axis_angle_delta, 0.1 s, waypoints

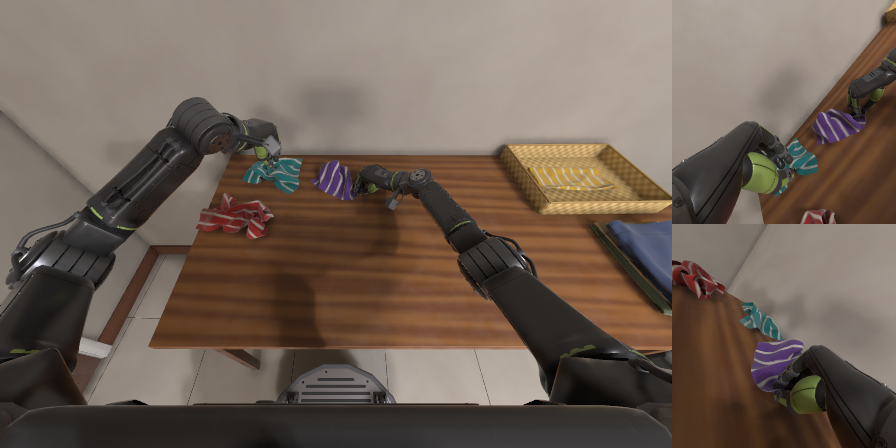R 687 -77 784, 29 36 -89, 57 68 46, 0, tips 15 40 125, 22 51 126, 3 48 126, -13 47 121, -27 49 109. L 586 158 984, 24 0 -97, -92 31 -23, 4, tips 14 -37 125, 21 -57 125, 4 -57 125, -13 -58 122, -28 -59 110. Base. Head 0 52. Camera 99 1 1354, 61 0 -79, 0 -100 0

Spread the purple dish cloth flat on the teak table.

right position: 0.0 0.0 0.0; rotation: -0.71 -0.59 -0.38 0.1; thumb: 0.2 2.1 -0.8; index: -0.2 -1.1 -0.5; middle: 0.1 -0.7 -0.4; ring: 0.0 0.0 0.0; little: 0.0 0.0 0.0
left position: 0.0 -0.1 0.0; rotation: 0.12 -0.99 -0.03 0.1; gripper: 0.4; thumb: 0.0 0.0 0.0; index: 0.0 0.0 0.0; middle: 0.0 0.0 0.0
base: 0.0 0.0 0.0
head: 0.1 -0.1
